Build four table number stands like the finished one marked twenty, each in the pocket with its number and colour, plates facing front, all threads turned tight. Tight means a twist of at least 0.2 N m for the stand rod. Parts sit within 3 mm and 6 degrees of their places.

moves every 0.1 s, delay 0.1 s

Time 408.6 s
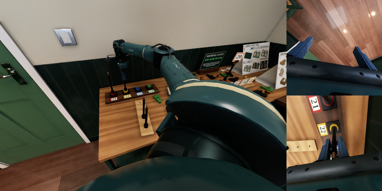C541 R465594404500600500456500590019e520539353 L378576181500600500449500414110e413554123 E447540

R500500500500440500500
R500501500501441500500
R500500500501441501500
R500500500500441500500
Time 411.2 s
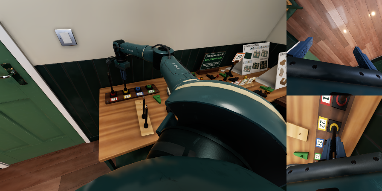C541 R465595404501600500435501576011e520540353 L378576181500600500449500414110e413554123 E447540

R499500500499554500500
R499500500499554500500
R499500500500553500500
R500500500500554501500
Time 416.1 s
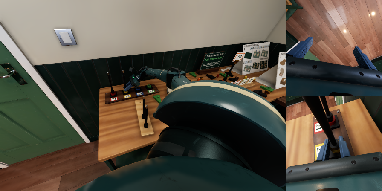C541 R462618403422559479475500597024e538564351 L378576181500600500449500414110e413554123 E447540

R500499502500508500500
R500499501500506500500
R500499501500504501500
R500499501500503501500
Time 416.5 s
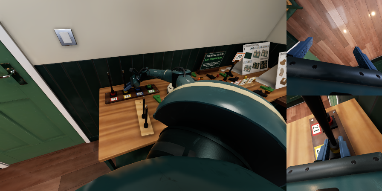C541 R462618403421559487484500599024e544562350 L378576181500600500449500414110e413554123 E447540

R500500501500503500500
R500500501500503500500
R500499501500504500500
R500500501500505500500
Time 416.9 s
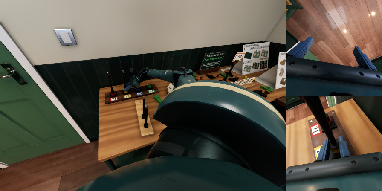C541 R462618403420559490487500599024e546562350 L378576181500600500449500414110e413554123 E447540

R500499501500507500500
R501500502500508500500
R501500501500507500500
R501499501500507500500
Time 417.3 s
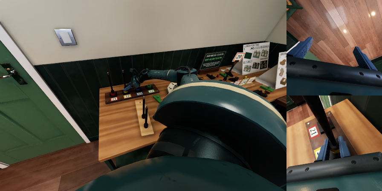C541 R462618403419559498497500600024e550561349 L378576181500600500449500414110e413554123 E447540

R500499501500508500500
R500499501500507500500
R500499500499507500500
R500500501500507500500
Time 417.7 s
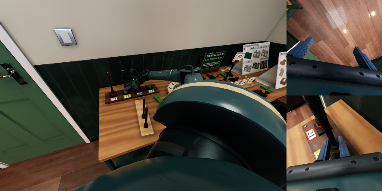C541 R462618404420559507509500600023e553559348 L378576181500600500449500414110e413554123 E447540

R500500501500507500500
R501500501500507500500
R500500501500507500500
R501500501500508500500
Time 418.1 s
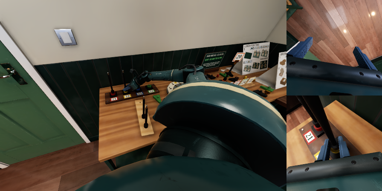C541 R462618404421559515518500598023e556558347 L378576181500600500449500414110e413554123 E447540

R501500501499508500500
R500500501499506500500
R500500501500505500500
R500500501500504500500
